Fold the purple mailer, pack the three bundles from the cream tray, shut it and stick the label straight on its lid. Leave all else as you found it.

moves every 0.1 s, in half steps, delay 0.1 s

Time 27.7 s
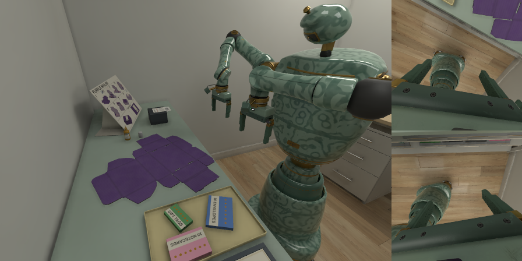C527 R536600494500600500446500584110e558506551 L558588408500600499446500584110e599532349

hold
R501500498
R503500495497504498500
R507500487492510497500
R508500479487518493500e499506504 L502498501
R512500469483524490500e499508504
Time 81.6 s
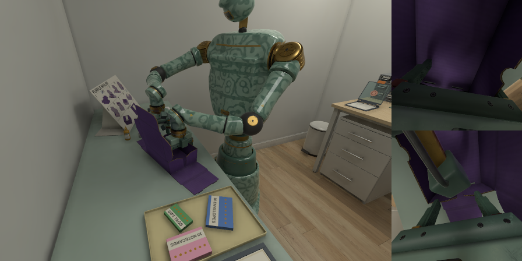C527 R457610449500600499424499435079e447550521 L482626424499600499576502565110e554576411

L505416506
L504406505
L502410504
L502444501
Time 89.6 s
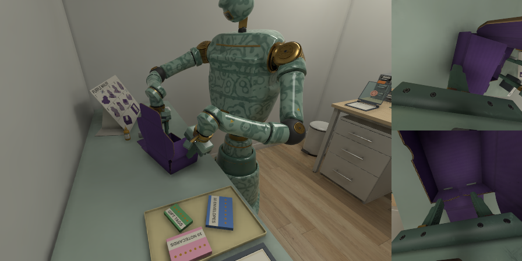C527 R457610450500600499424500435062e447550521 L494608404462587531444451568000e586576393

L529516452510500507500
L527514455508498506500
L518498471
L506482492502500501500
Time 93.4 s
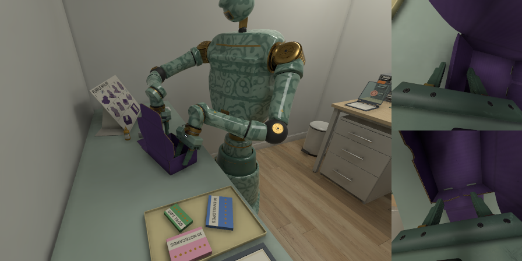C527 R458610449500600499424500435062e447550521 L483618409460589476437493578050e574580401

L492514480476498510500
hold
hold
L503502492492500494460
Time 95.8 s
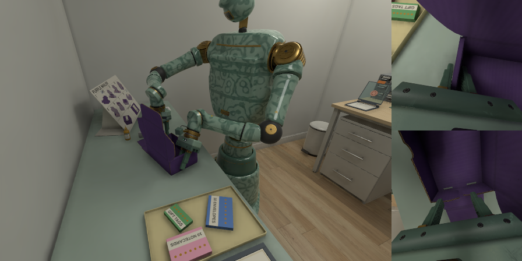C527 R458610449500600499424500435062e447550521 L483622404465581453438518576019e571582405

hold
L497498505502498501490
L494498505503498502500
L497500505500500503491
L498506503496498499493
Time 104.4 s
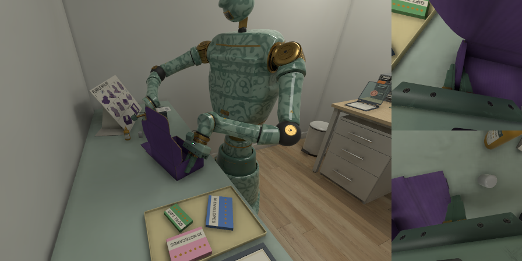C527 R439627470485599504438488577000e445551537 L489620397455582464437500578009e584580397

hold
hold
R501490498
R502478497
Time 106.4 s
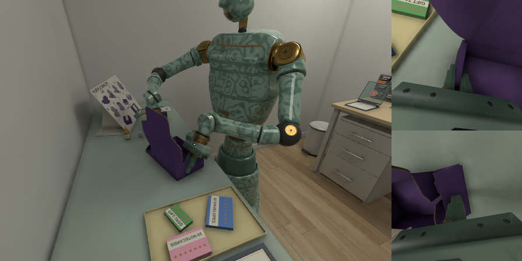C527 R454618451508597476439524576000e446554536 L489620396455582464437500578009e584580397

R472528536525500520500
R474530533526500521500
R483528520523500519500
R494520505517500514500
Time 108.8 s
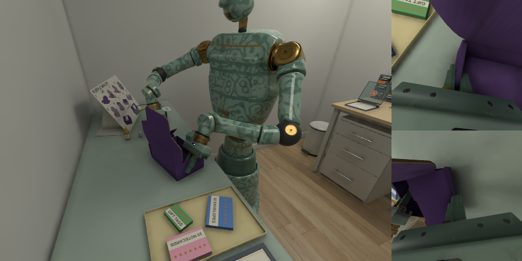C527 R459610445518591462442541571000e446553538 L489620396455582463437500578009e584580397

R486492520485500487500
R472498536485500490500
R465510542489500492500
R464516543491500491500
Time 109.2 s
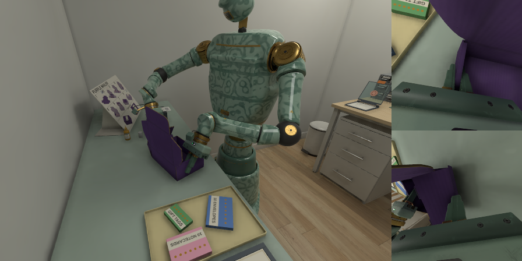C527 R455609449525585454446552566000e447555545 L489620397455582463437500577009e584580397

R466512540493500493500
R480496525495500497500
R493484510
R500486503
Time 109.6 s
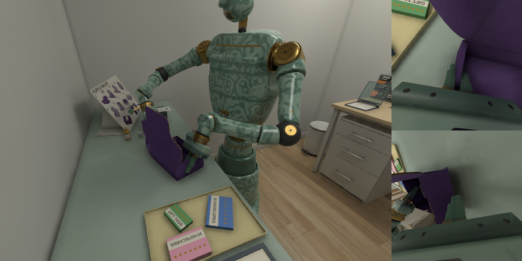C527 R450610456529581450448558563000e448555553 L489620397455582464437500577009e584580397

hold
hold
hold
R501500498500500500540
R500500500500500500540
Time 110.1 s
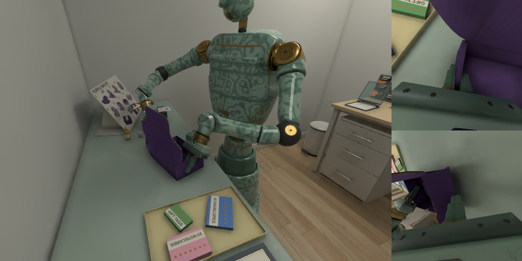C527 R450609456529581450448557564000e448554554 L489620397455582464437500577009e584580397

R500498500500500500540
R500498500500500500522
hold
hold
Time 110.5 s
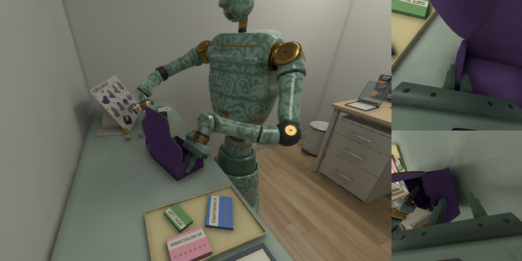C527 R450609456529581450448557564050e448554554 L489620397455582464437500577009e584580397

R508500489
R525500469
R535506458497500498500
R534518460490500493500
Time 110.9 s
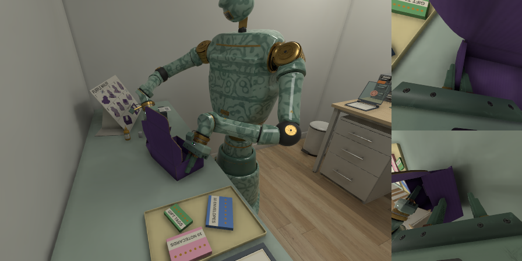C527 R453609452529581449449558563050e448555551 L489620397455582464437500578009e584580397

R530518465490500493500
R529506467498500499500e501506471
R531496463508500506500
R535492458518500513500
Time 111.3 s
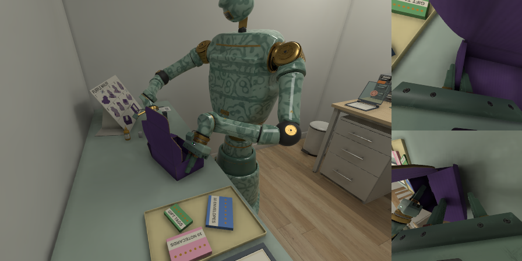C527 R460611444531579447450561561050e449559545 L489620397455582464437500578009e584580397

R531498463526500521500
R521506474533500529500
R512512484528502533500
R503516495516506536500
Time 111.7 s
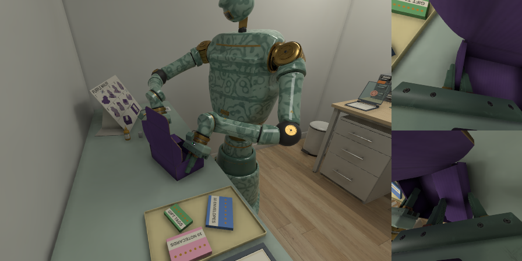C527 R466612436516592465442538572050e448555529 L489620397455582464437500578009e584580397

R499518502506506539500
R499516502504506540500
R499512502502506531500
hold
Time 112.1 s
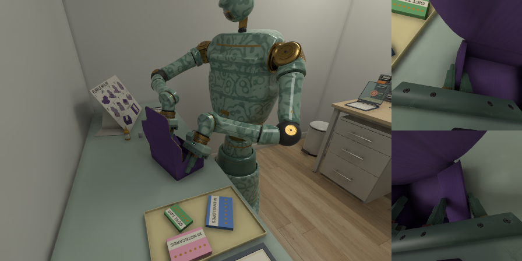C527 R466615436488594470438516576050e449554521 L489620397455581464437500578009e584580397

hold
hold
R486516500497500518500
R471526496492502536500
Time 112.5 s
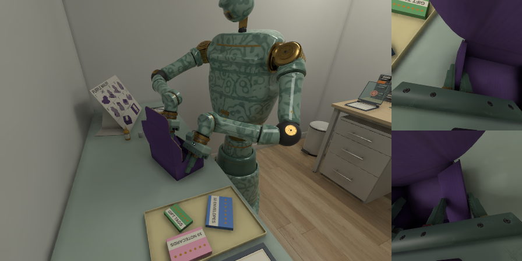C527 R465616436482593469438514577051e449554520 L489620397455581464437499577009e584580397

R462530498490504542500
R465526497491502540500
R480514498495502524500
R493506500499502509500
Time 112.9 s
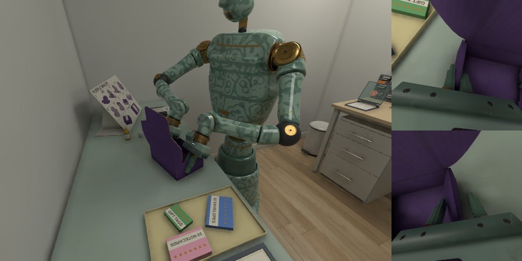C527 R459621435457582464437501578050e452559519 L489620397455582464436499577009e584580397

R496502502
R498502503
R498502503502500501460
R497502505508500506460
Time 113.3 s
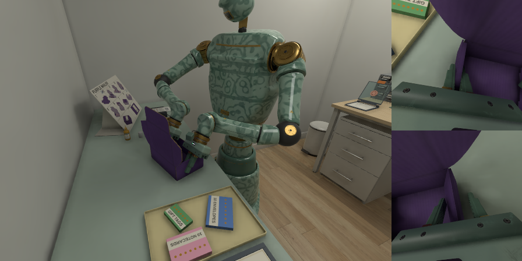C527 R458621435455581463437500578049e453560519 L489620397455581464437499577009e584580397

R491502509516500512464
R493502507518500513500e507496473
R494508505518502516500e511498468
R494512505
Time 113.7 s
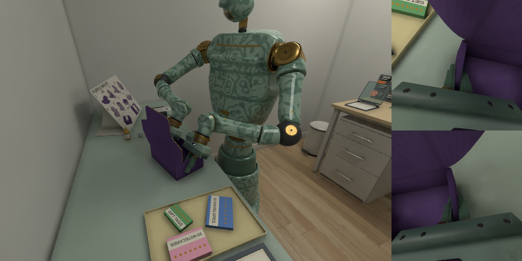C527 R458621436452581468436492577010e453560516 L489620397454581465437498578009e584580397

R492510504513504509500
hold
hold
R495512504515504510509
R496514502515504513500
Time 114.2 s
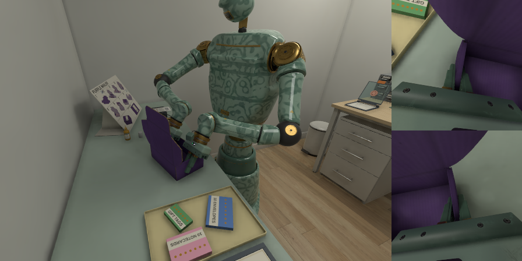C527 R458621436451581468436491576011e454559515 L489620397454581464437499578009e584580397

R498514499511504508509
R497518500508504506509
R498520499505502503509
R500518500503502502509
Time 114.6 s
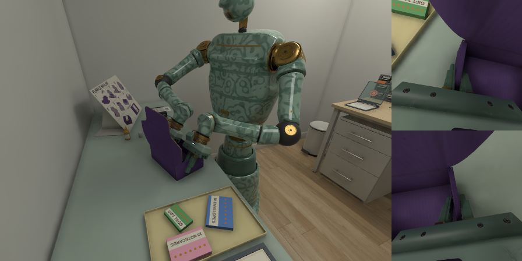C527 R458622436447580473438484577018e455560513 L489620397455581464437500577009e584580397

R500508500503502502500
R500500500503502502509
hold
hold
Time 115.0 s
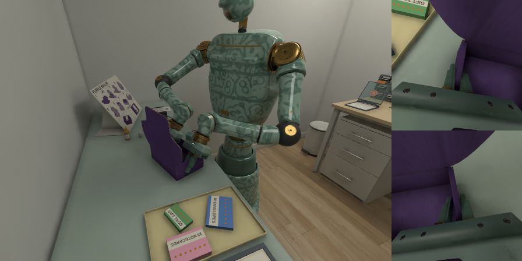C527 R458623436446581475438483576019e455560512 L489620397455581464437500578009e584580397

hold
R500498497498502499490
R501498496497502498500
hold
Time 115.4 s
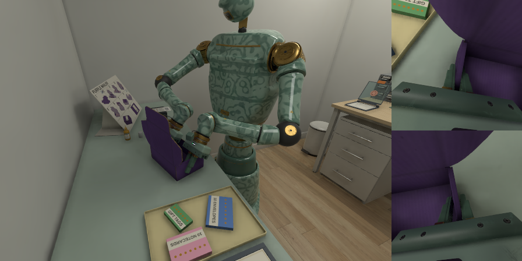C527 R458622435448581473437486577016e455560512 L489620396455581464437499577009e584580397

R500504500504502505493
R499502502505502506493
R499504502507502507493
hold
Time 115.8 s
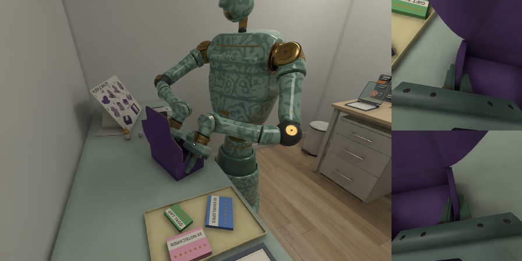C527 R458622435450582470437490577012e454560514 L489620396454581464437499578009e584580397

hold
R496514502512504511509
R495520504513504512500
R495522504512504514509
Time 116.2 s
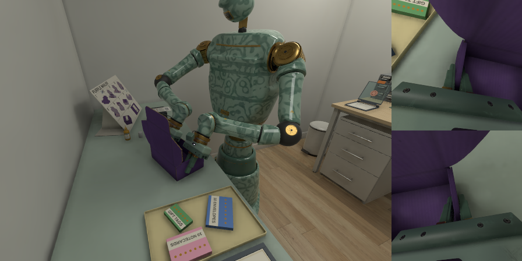C527 R458622435449581472437487577015e454560514 L489620396455582463437500577009e584580397

R498526503507502507509
R498530503507502505509
R499530502505502503509
R499528502502502504509
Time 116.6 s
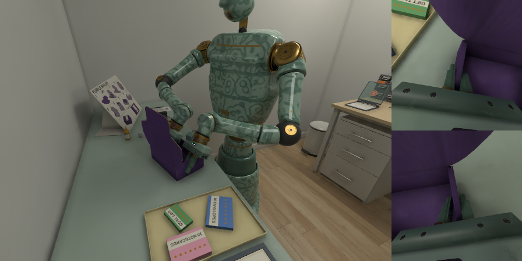C527 R458623436447581475438483576019e456561512 L489620396455582463437500577009e584580397

R497526500500502503509
R497524500
hold
hold
